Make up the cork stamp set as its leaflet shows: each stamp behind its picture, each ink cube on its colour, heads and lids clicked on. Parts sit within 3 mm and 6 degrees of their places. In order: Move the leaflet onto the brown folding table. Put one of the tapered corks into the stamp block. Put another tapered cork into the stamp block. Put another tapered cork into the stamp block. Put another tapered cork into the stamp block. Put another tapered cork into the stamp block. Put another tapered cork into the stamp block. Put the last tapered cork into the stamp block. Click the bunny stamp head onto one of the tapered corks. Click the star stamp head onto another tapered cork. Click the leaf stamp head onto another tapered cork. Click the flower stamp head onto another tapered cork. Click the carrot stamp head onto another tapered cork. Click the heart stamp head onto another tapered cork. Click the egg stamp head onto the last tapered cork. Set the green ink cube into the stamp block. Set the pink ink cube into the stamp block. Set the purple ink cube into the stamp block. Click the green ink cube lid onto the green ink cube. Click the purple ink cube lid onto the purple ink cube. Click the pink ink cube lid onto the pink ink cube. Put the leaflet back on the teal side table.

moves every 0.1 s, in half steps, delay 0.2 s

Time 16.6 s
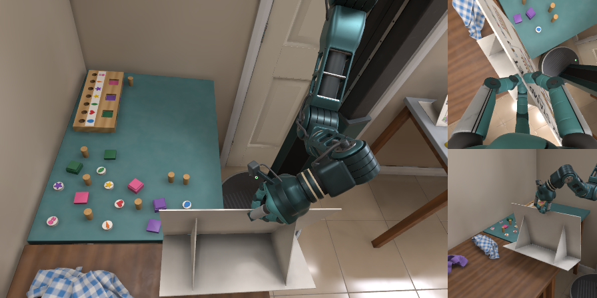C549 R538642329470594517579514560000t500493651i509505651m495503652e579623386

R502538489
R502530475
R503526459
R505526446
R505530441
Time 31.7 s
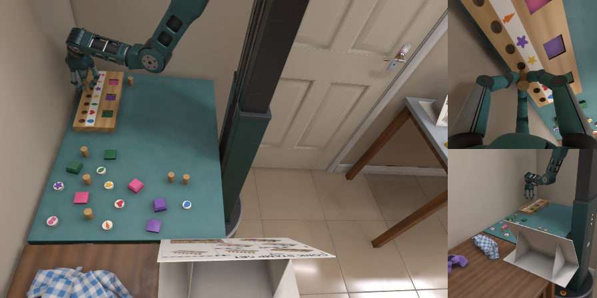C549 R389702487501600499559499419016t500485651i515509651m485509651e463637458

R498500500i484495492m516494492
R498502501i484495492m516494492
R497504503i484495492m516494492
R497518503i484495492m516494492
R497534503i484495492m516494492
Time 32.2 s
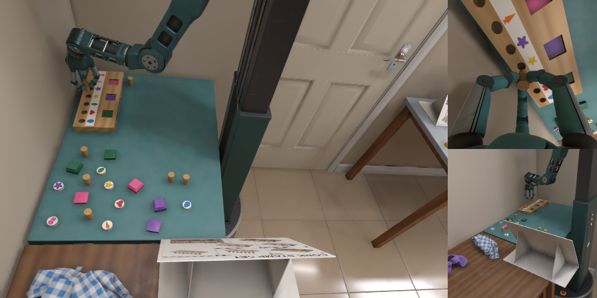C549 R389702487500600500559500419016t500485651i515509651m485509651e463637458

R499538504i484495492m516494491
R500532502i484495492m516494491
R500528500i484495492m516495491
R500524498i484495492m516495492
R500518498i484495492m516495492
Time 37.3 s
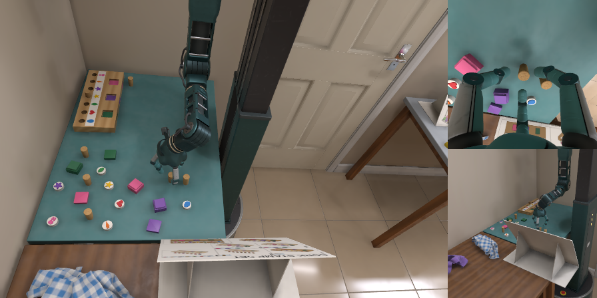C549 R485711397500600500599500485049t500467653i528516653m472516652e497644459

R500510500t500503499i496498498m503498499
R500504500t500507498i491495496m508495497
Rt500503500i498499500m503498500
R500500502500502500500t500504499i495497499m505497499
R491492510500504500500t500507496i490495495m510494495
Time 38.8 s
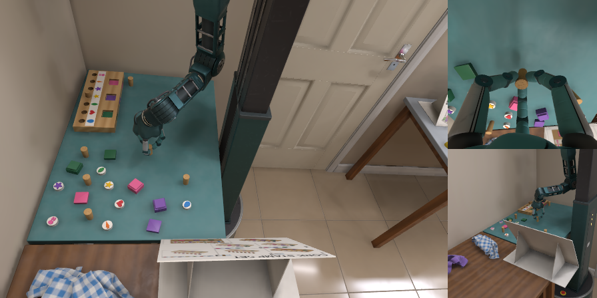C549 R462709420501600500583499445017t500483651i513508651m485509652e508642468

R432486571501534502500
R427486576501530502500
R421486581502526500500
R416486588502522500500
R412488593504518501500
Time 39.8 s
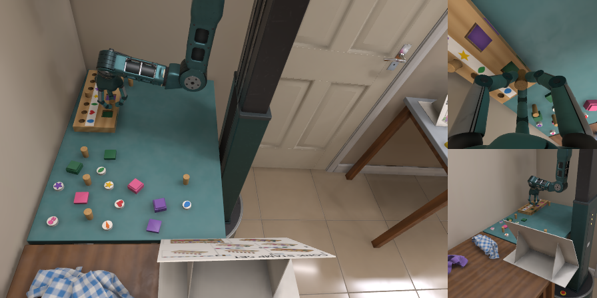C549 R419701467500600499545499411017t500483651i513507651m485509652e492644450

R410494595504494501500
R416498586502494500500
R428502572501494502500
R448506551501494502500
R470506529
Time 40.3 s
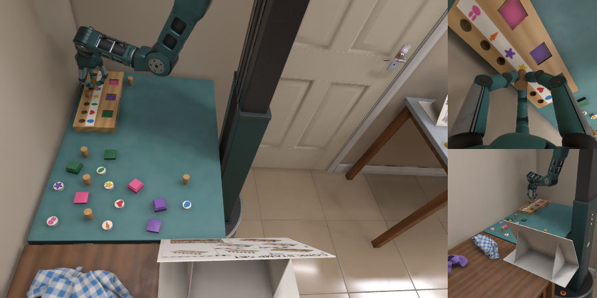C549 R395700492501600499547499412017t500483651i513507651m485509652e466638459

R484504513
hold
hold
Ri489494494m513491493
R500502500m513491493
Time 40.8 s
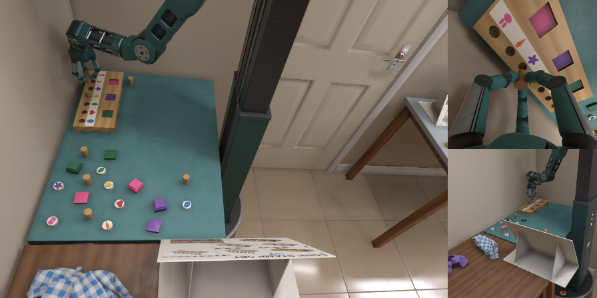C549 R387702500500600500549500413017t500483651i513507651m485509652e457633464

R502514500504500501500m513491493
R504528499508500500500m513491493
R505534497m513491493
R502532499m513491492
R500528500m513491492
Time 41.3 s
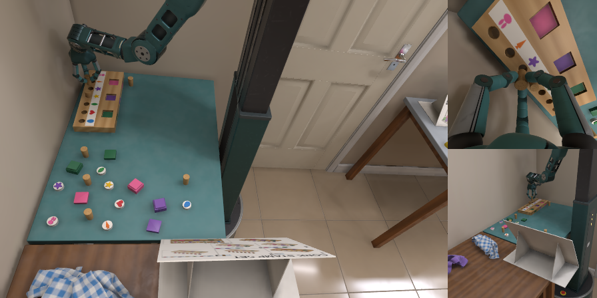C549 R387704500500600502549502413017t500483651i513507651m485509652e458634463

R500524502m513491492
R500518502m512491493
R500514500m512491493
Rm512491493
Rm512491493
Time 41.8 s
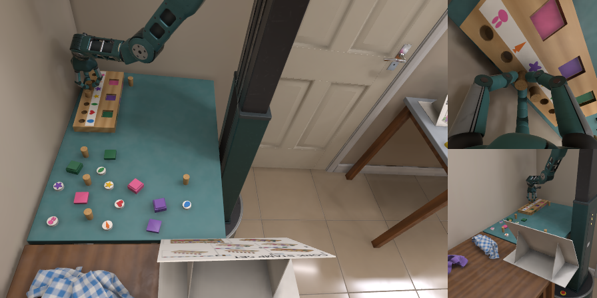C549 R388712500500600503549503413017t500483651i513507651m485509651e456632464

Rm512491493
Rm512490493
Rt500507497i492495496m509493495
Rt500502499i497498498m503497498
R500498500t500499500i501500500m499500500
Rt500499500i501501500
R500498500t500498500i502501500m499501500
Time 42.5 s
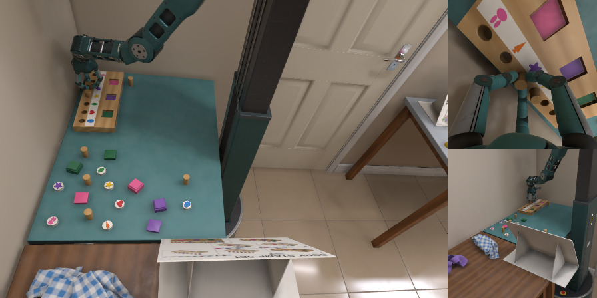C549 R388713500500600503549503413017t500482652i513507651m484509651e455632464

R500494500t500498500i502501500m498501500
R500490500t500494500i506504500m495503500
R505476495496500499500t500489500i512507501m490506500
R512464485494502500500t500489500i512507501m490506500
R528466464496502501500m493504501
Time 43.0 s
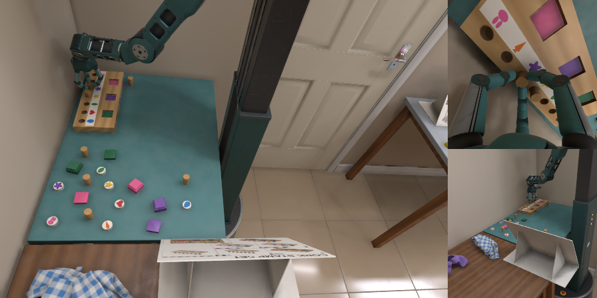C549 R388711500500600504549503413025t500478652i516509651m481511652e456633463

R545478437498502500500
R561488416
R571496409500502500500
R576502406t500500501
R576504406
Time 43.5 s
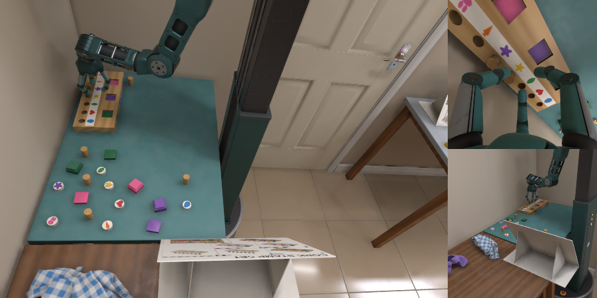C549 R399704484500600501548501412049t500467652i528516652m472516653e470640456

R578504406498498500500
R580502407498494500500
R583502410499492498500
R584504412499488498500
R584504412498484500500
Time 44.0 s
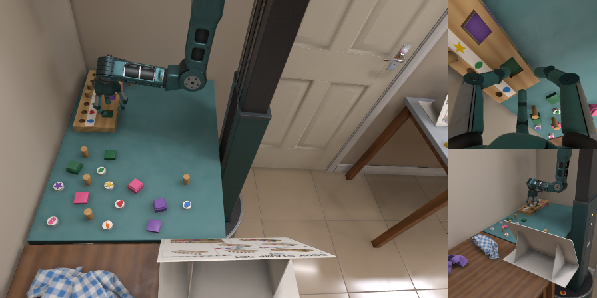C549 R419704462499600501549501413049t500467653i528516652m472516653e494644450

R583502416498480500500
R580502421499478498500
R577504427499474498500
R571504433498472500500
R569504439498470500500
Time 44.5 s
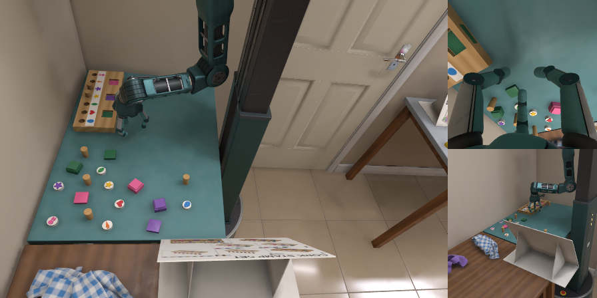C549 R444705437499600501564501423049t500467653i528516652m472516653e510643458

R567506441499466498500
R566506445499464498500
R565508447499462498500
R566508445499462498500
R568510445499460498500
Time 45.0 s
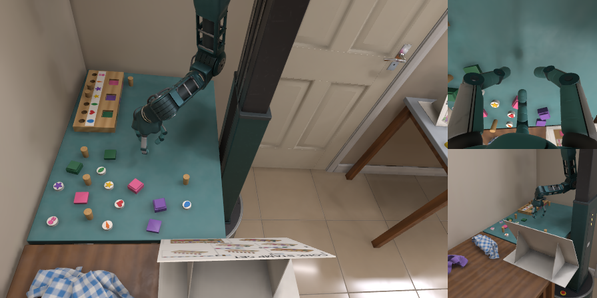C549 R461705422499600501583502444049t500467653i528516652m472516653e508642469

R573510442499456498500
R579510440499456498500
R584510439499456498500
R581510442499460498500
R573510449499468498500
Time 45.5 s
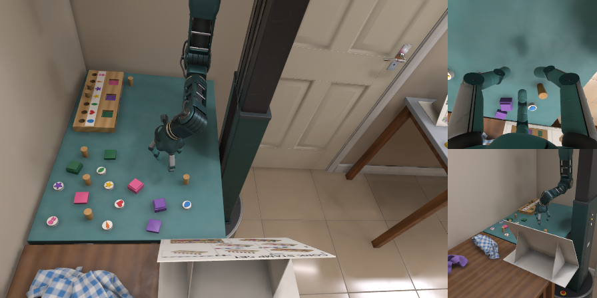C549 R483708406499600501599501483049t500467653i528516652m472516653e497642469

R555512462499478498500
R533512477500488498500
R515506489500494498500
R505502497
hold
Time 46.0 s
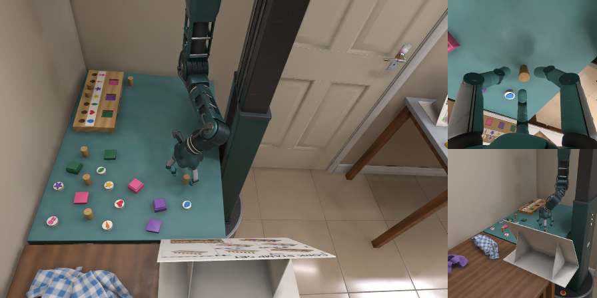C549 R497710397499600501600501505049t500467653i528516652m472516653e494644459

hold
R500512500t500504500i498499500m503498500
R500524502498500500500t500509500i493496500m508496500
R500526502t500513500i490494500m511494500
R500520502t500512500i490494500m511494500
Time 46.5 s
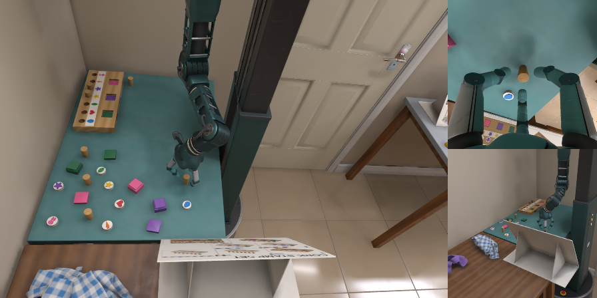C549 R498713396500600500600500506046t500469653i527516652m473516653e495644459

R500510500t500506500i494497500m505497500
R500504498t500504500i496498500m504498500
Rt500503499i498499499m503498499
R498498501t500508497i492496497m509495496
R487490509500504500500t500511494i487493493m513492492
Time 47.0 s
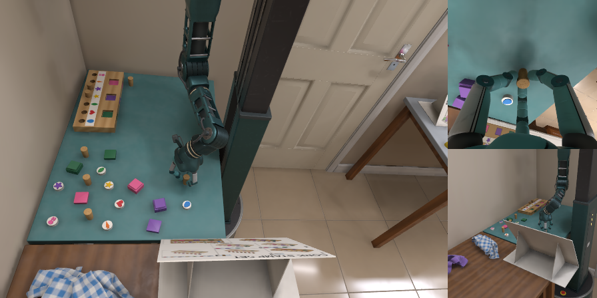C549 R498716397500600500600500506022t500482653i517510652m483510653e495644459

R473482518500510500500t500509496i489494495m511493494
R450480533500520500500t500507497i491495496m509495496
R428480548500530502500t500507497i490494495m510495495
R416478555500538502500
R413478556500542500500t500507497i491495495
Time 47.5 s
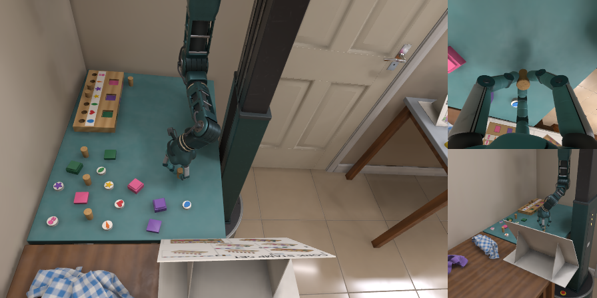C549 R490713402501600500600499495017t500485652i516509652m485508652e494643463

R416480555502544500500m509495496
R421480552501542502500t500506497i491495496
R424482549501540502500
R424484549501538502500t500507497
R419484549501534502500i491495495
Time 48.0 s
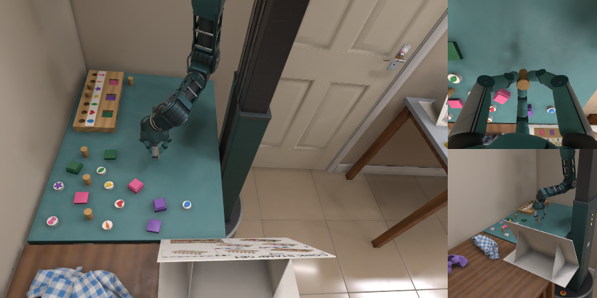C549 R467707416501600499590499457017t500485652i516509652m485508652e504642471

R416484553501532502500
R411486556501530502500
R404486560502526500500
R397488562502520500500
R390490567501516502500i490495496m510495495
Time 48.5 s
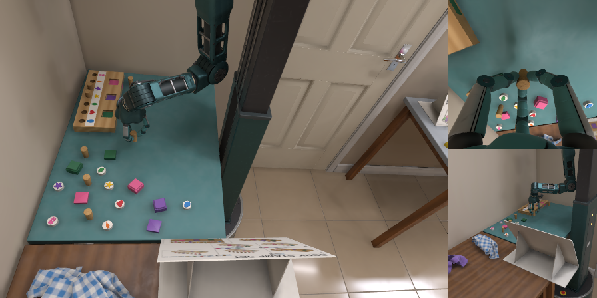C549 R447703429500600499574499433017t500485652i516509652m485508652e509643461

R388492568501512502500m510495495
R387494570i490494495m511495495
R389498571m510495495
R389500569i491495495m510496495
R399500563501498502500
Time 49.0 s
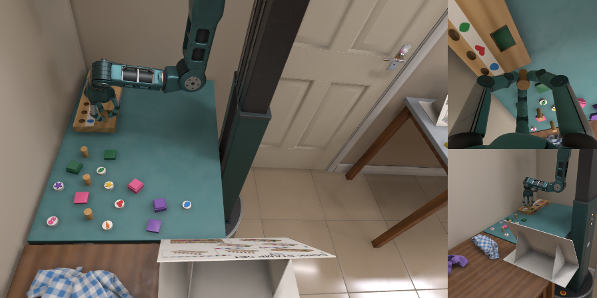C549 R414701449501600499565499424017t500485652i516509652m485508652e493644449

R412500554501496502500t500506497i492495496m509496496
R437502536502496500500i491495496m509496496
R461502523502496500500t500507497i490495495m510495495
R481502510i490494495m511495495
Rt500508497i489494495m511495495
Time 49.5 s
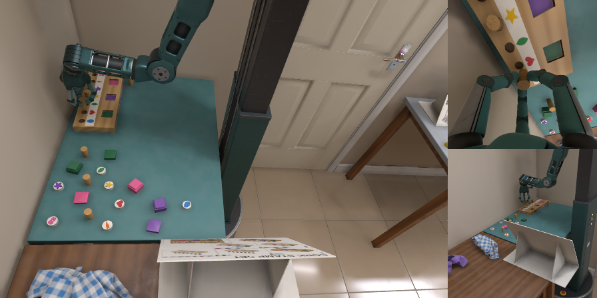C549 R393701463501600500566499425017t500484652i516509652m485508652e470640450

Rm511495495
R500498500500500502500m511495495
R500500500t500507497i491495495m510496495
R500504500t500505497i493496496m508497496
R502520500t500504498i494497497m507498497
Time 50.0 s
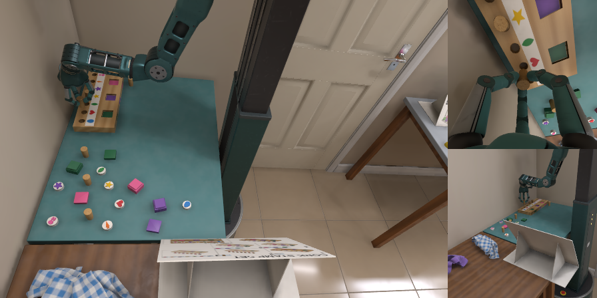C549 R390701464500600500567500426017t500485652i516509652m485508652e468639450

R500536500m507498497
R500538500t500507497i490495495m510496495
R500532500t500509496i488494494m512495494
R500528500m512495494
R500526500m512495494
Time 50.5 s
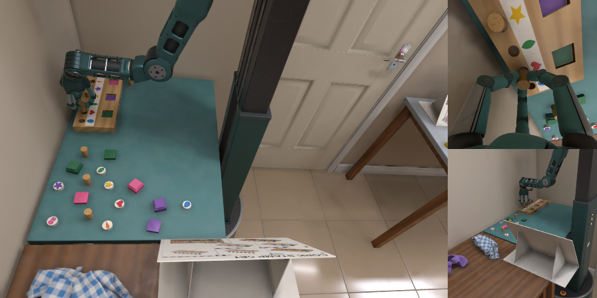C549 R391708464500600500567500426017t500484652i516509651m485508652e468639450

R500520500m512495494
R500512500t500508496m512495494
R500506500m512495494
Rm512495494
Rt500509496i487493494m513495494
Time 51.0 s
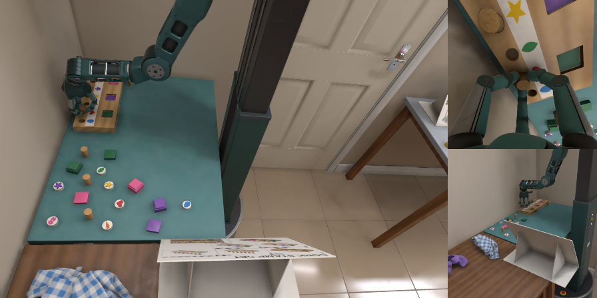C549 R391714464500600500567500426017t500485652i516509651m486508652e466639450

Ri486492493m514494493
Rt500507497i490494495m511496495
Rt500502499i496498499m504499499
R500500498t500499500i501500500m499500500
Rt500499500i501501500m499501500
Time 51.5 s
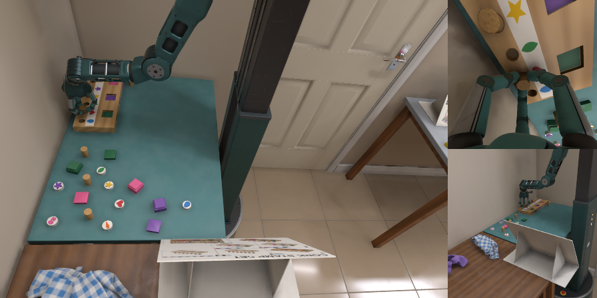C549 R391714464499600500567500426017t500485652i516509651m486508652e466639450

R500500500t500498500i502501500m498501500
R500496500t500498500i502501500m498501500
R500490498t500493500i505503500m495503500
R502474492500498500500t500488500i510506500m490506500
R507460479500496500500t500487500i510506500m489506500
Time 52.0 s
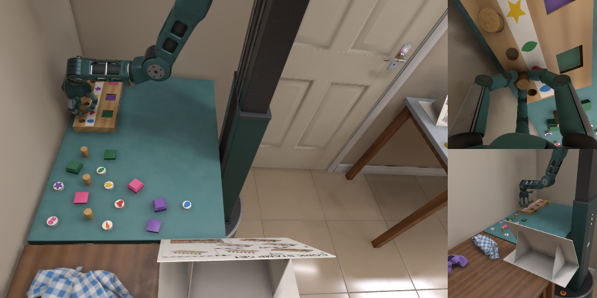C549 R391713464500600500567500426023t500482652i518511652m483510652e467639450

R516454453500494500500i506504500
R524456423500490498500
R530454398500486498500
R536454385500484500500
R537456381498484500500
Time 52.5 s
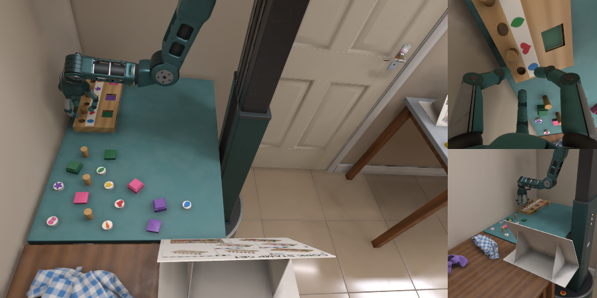C549 R394703454499600500570500429048t500468652i528516652m472516652e472641448

R537454379499484498500
R537458381499482498500
R535462381498482500500
R535468379498484500500
R535474379499484498500
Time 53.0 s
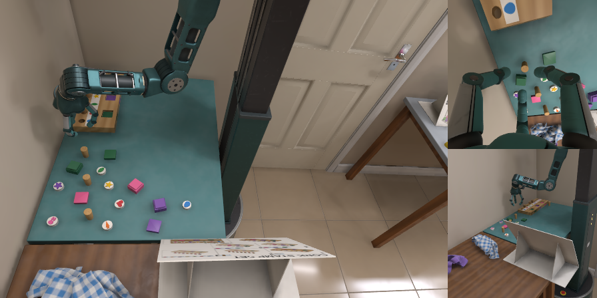C549 R405690419499600500582501442049t500467652i528516652m472516652e478642440

R534482393500486498500
R527488410500488500500
R518492437498490500500
R512496462
R504498483
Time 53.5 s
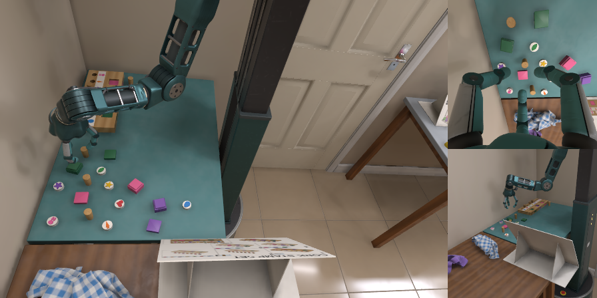C549 R414685392499600501588501453049t500467652i528516652m472516652e476639429

hold
hold
R500502500
R500510500500498500500e500508500
R500522500e500522500
R500536500e500536500
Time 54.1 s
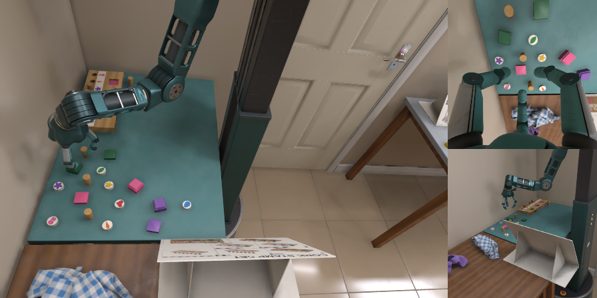C549 R415684387500600500589500455049t500467652i528516652m472516652e476638427

R500548500e500542500
R500552500e501542502
R500546502e500540500
R500538500e500540500
R500538500e500540500
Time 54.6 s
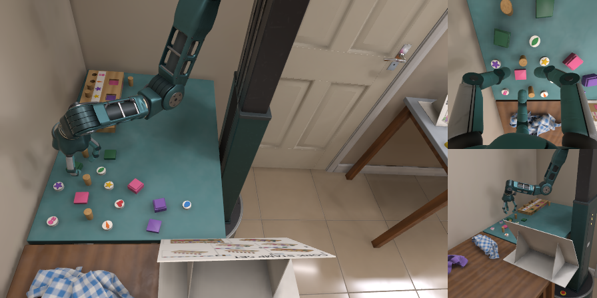C549 R415695387500600500590500456049t500467652i528516652m472516652e476647427

R500538500e500540500
R500538500e500540500
R500538500e500540500
R500532500e498540500
R500518500e499532498
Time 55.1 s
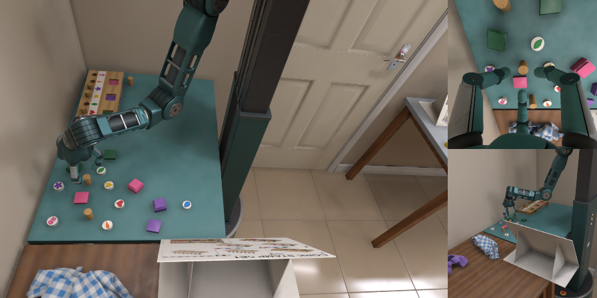C549 R415706387500600500590500456049t500467652i528516652m472516652e476658427

hold
hold
hold
hold
hold
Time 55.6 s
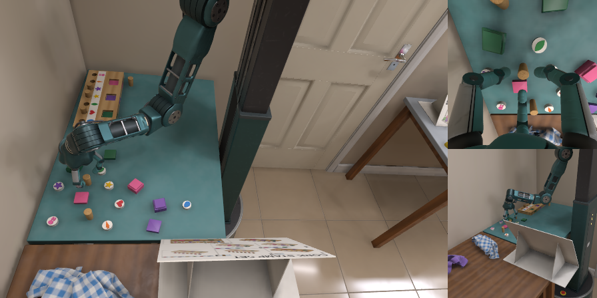C549 R415710387500600500590500456049t500467652i528516652m472516652e476665427

R500514502t500505500i496498500m504498500
R499528504t500510500i491495500m509495500
R501528504t500511500i491495500m510494500
R500518500t500511500i491495500m510494500
R500510500t500501499i498499499m502499499
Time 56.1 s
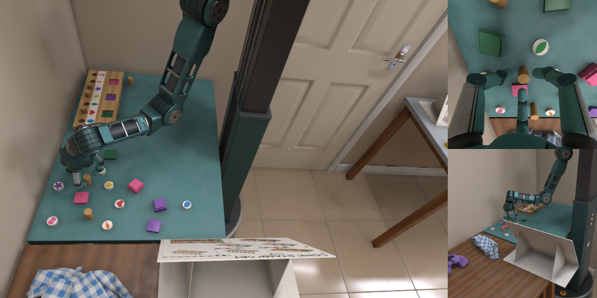C549 R415713387500600500590500456041t500472652i525514652m475515652e476665427

R500504500t500505498i493496497m507496497
R500502500t500502500i497498500m503498500
R500498502t500502501i499499501m502499501
R497482512500502500500t500499500m499500500
R493466527500504500500t500504497i494496496m506496496
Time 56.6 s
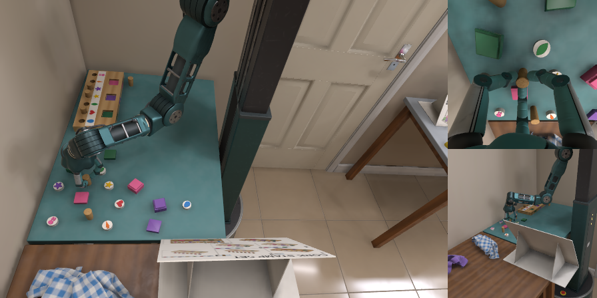C549 R415716387500600500590500456021t500482652i516509651m484509652e476665427

R485458552500508500500t500509495i488493493m512493493
R479456575500512498500
R473458596500516498500
R467460611500518500500
R466472617500518500500
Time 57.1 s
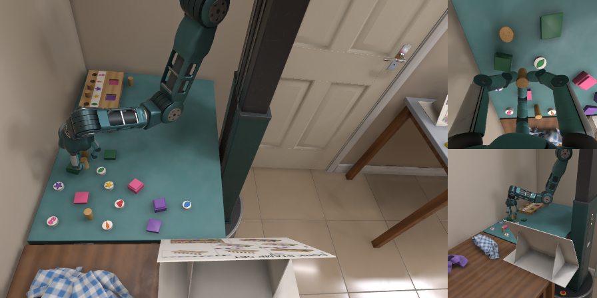C549 R412707398500600500587500450018t500482651i515509651m486508650e476666431

R468486616502518500500
R468492616502518500500
R466492617502518500500
R466492615502518500500
R466490615502518500500
